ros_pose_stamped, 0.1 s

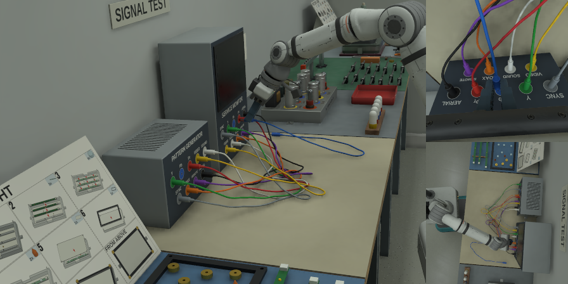R 635 -324 128, 51 -8 -86, 16 99 0, 11. Camera 380 1316 631, 21 -92 -33, -98 -20 -7
pose: {position: {x: 0.6347, y: -0.3239, z: 0.1278}, orientation: {x: 0.074, y: 0.960, z: -0.023, w: 0.268}}
gripper: {position: 0.0109}

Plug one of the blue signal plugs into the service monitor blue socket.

pose: {position: {x: 0.6431, y: -0.3182, z: 0.1169}, orientation: {x: 0.075, y: 0.960, z: -0.022, w: 0.268}}
gripper: {position: 0.0000}
